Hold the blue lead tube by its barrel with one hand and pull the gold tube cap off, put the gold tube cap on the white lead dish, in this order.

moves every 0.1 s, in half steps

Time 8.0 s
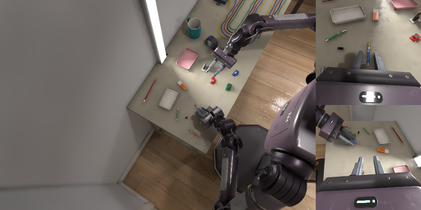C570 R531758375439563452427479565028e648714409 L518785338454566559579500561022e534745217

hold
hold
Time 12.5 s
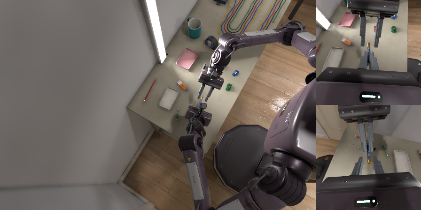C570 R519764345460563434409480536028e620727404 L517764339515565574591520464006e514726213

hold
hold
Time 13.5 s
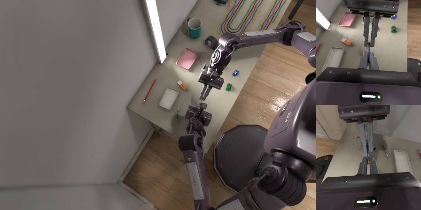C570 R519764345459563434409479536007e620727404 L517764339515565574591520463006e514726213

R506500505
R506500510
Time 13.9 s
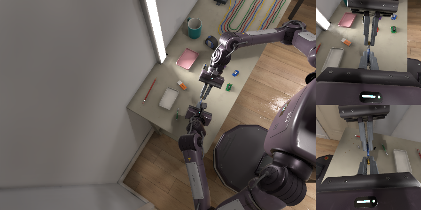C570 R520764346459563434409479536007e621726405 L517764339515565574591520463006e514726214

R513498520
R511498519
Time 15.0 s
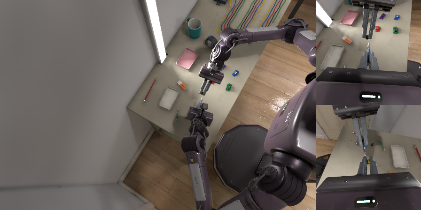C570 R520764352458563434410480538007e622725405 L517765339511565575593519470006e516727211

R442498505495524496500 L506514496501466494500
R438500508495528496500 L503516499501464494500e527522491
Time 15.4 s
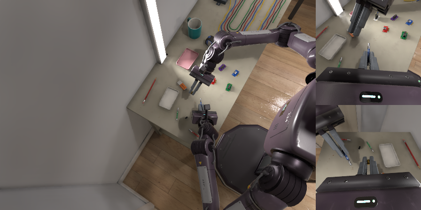C570 R507764353449562441418486555007e615728402 L518768338495565576599514495006e522731209

R443506508494532495500 L502514496501466494500
R444512506494532495500 L501514498501464494500
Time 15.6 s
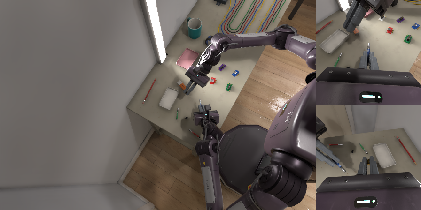C570 R498765354443562447427490568007e612729400 L518770338484565575599510512006e525733208

R445516509494534495500 L500512500503464495500
R447520508495532493500 L501512498503464495500
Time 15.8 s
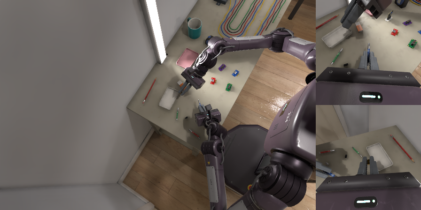C570 R492767355438563453436494577007e609731398 L518772338476565572596508525006e528736209

R448524506496530494500e467520471 L501512498501464494500
R454526507497524496500 L500514500501464494500
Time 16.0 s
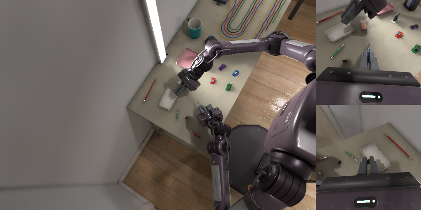C570 R487769356435564458443497582007e605733395 L518773338469565570593506536006e531739210

R466526506496518498500 L498518499501466494500
R476520504498512499500 L499518497501468494500
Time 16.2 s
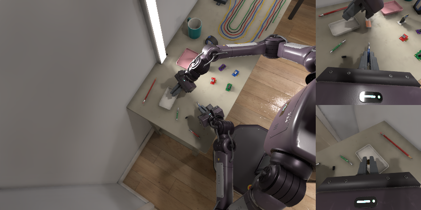C570 R482772357433564463450499587007e602735393 L518775338462566565588503548006e532742213

R486518502498508499500 L501516498502472496500
L501508498501484498500
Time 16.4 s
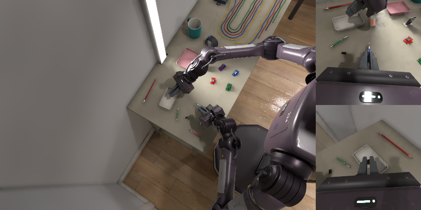C570 R479775357432564465454500589007e601735391 L518778338455567560580500559006e531743217

R500502500500502500500
hold
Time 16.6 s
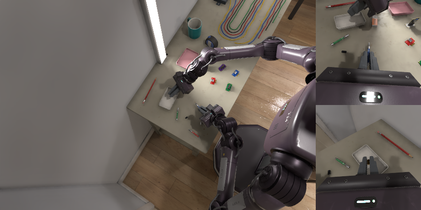C570 R479776357431564465455500589007e601735391 L517778338455567559579500561006e530743217

hold
R503498499
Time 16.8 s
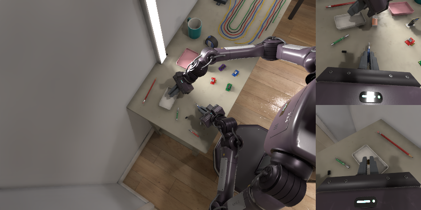C570 R479776357431564466455500589007e601735391 L517778338455567559579500561006e530743217

hold
R499504497 L503506499
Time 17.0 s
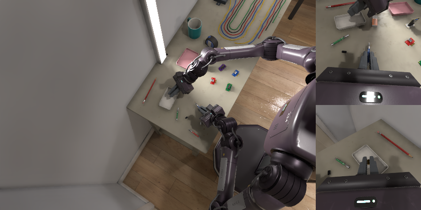C570 R479776357431564466455500589007e601735391 L517778338454567559579500561006e530743217

R490516493 L503516499
R485524490 L503522499
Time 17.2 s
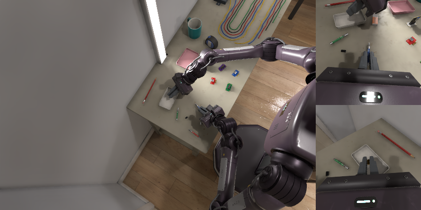C570 R477778356431564465455500589007e600736390 L517780338454567559579500561006e531743217

R486528491 L503524499
R492526494 L503522499
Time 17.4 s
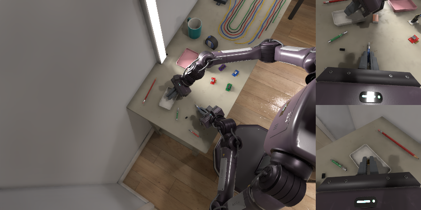C570 R476782355431564465455500589007e599736389 L517783338454567559579500561006e531744217

R498520495500498500500 L504516500
R501512498 L504508500
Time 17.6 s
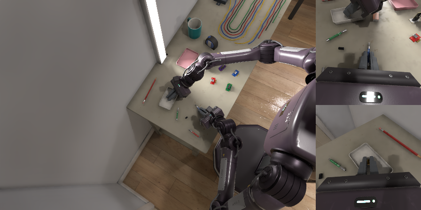C570 R475784355432564465454500589007e598736388 L518785338455567559579500561006e531744218

hold
hold
hold
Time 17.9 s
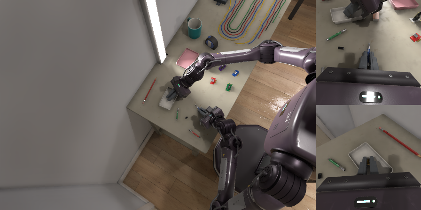C570 R475784355432564465454500589007e598737388 L518785338454567559579500561006e531744218

R503498499501500498517 L502500501499500502518
hold
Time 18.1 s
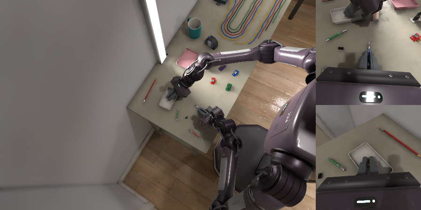C570 R475784355432565465454500589007e598736388 L517785338454567559579501561006e531744218

L503500499
hold
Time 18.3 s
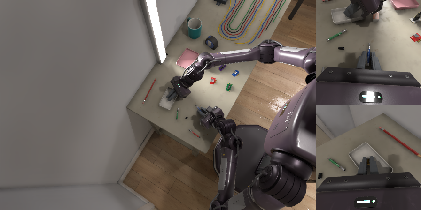C570 R475784355432565465454500589011e597736388 L517785338454566559579501561021e531744218

hold
hold
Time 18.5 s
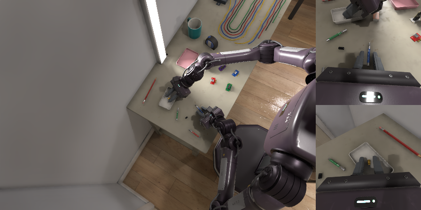C570 R475784355432565465454500589024e597736388 L517785338454566559579501561023e531744218

hold
hold
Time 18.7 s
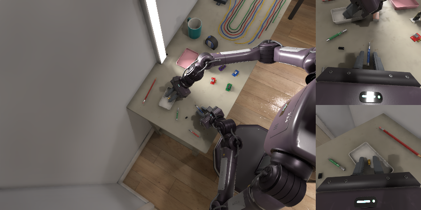C570 R475784355432565465454500589024e597736388 L517785338454566559579501561023e531744218

R502492501 L504492500
R502480501 L504480500
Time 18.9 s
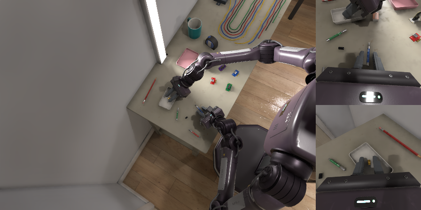C570 R475783355432565465454500589024e597736388 L518784338454567559579501561024e531744218

R508464502 L504464495
R513450504 L510450489
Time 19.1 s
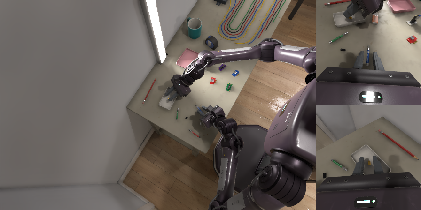C570 R476780355432565465454500589024e598735389 L518781337454567559579501561024e530743218

R522440509500500500518 L516442481500500500518
R531436513e520492519 L521436475e473476496
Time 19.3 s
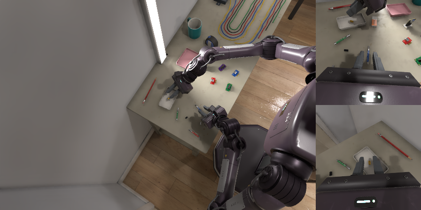C570 R478773356432565465455500589024e600734392 L519775335454567559579500561024e528742216

R528450511 L521450479e457468501
R513478506500500500500 L512476490e460468505
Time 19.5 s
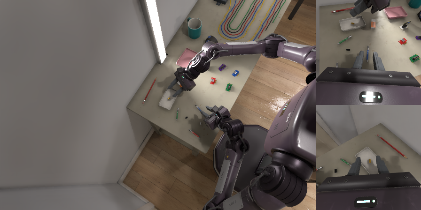C570 R482767358432565465455500589042e602734393 L522768333454567559579500561033e523738216

Le469474505
R500498500 L503500499e473476505
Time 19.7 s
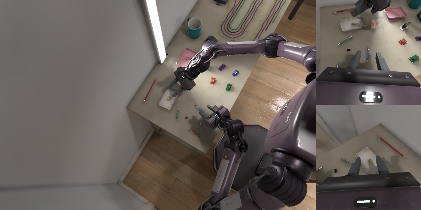C570 R481767358432565465455500589042e602733393 L521768333454567559579501561042e519734217

R506494501500500500518 L507496495500500500518e473474505
R519476507 L517478484e470468503
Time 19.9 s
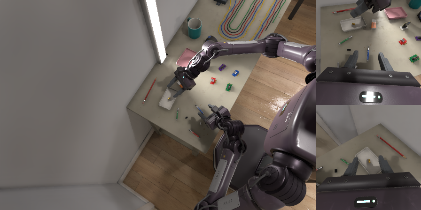C570 R482766359432565465455500589060e602733394 L522767332454567559579500561060e516731218

R530462512 L523464476e463460507
R530464512 L526464475e462458515
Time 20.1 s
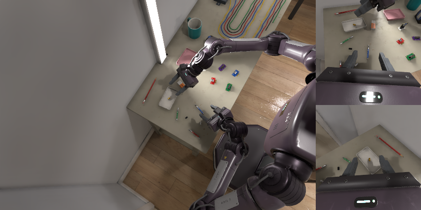C570 R485761360432565466455500589060e604732396 L524762329454566559579500561060e511726218

R524472510 L521474479e466462519
R513486504 L514486489e482480514
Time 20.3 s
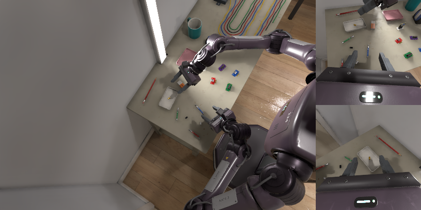C570 R487759361432565466455500589060e606731397 L525760327454566559579500561060e507721220

hold
R501498498
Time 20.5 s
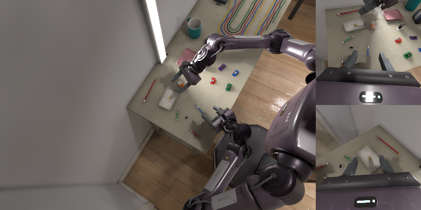C570 R488759361432565465455500589060e607731397 L525760327454567559579500561060e506720221

hold
hold
L505500498
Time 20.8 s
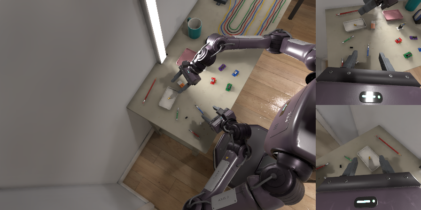C570 R487759361432565465455500589060e606731397 L525760327454567559579500561060e506720221

hold
hold
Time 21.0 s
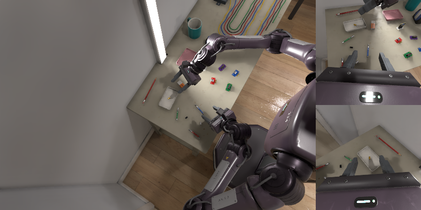C570 R488759361432565465455500589060e606731397 L525760327454567559579500561060e507720221

hold
hold
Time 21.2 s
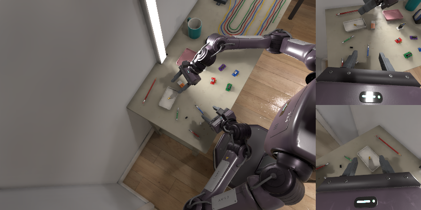C570 R487759361432565465455500589060e606731397 L525760327454567559579500561060e507720221

hold
hold
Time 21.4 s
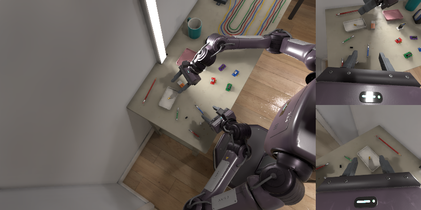C570 R487759361432565465455500589060e606731397 L525760327454567559579500561060e507720221

hold
hold
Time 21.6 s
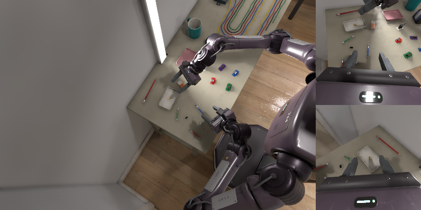C570 R487759361432565465455500589060e606731397 L525760327454567559579500561060e507720221

done
